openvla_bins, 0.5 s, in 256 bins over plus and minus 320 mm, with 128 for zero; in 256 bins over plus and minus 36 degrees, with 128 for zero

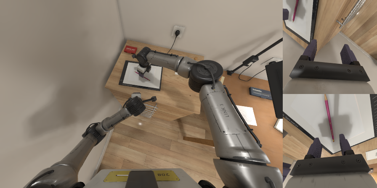R 18 -161 711, 0 36 93, 57 -76 29, 52. L -29 37 616, -1 -11 99, 2 99 11, 70. Base. Camera 781, 0 -36 -93

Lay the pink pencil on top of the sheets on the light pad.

152 153 105 127 128 128 193 128 128 128 128 128 128 191 128 128 128
